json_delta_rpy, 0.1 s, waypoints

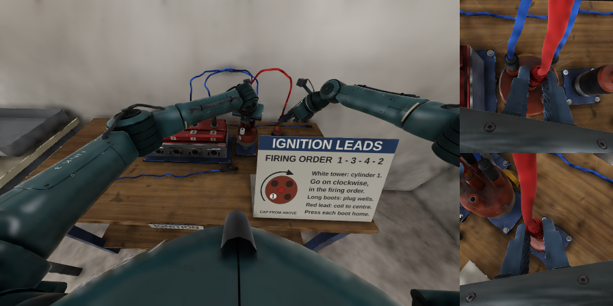R 675 -202 195, 41 48 -77, 76 -64 1, 16. L 674 -57 197, 63 -15 -76, -25 -97 -2, 16. Base. Head 2 47. Camera 109 3 571, 69 3 -73, 4 -100 0

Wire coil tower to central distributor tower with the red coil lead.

{"right": {"position": {"x": 0.0, "y": -0.2, "z": -9.1}, "rotation": {"roll": 0.1, "pitch": -0.1, "yaw": 0.0}, "grip": 0.00}, "left": {"position": {"x": -0.3, "y": -0.1, "z": -8.2}, "grip": 0.00}, "base": {"forward": 0.0, "left": 0.1, "turn_left": 0.0}, "head": {"pan": 0.7, "tilt": -0.2}}
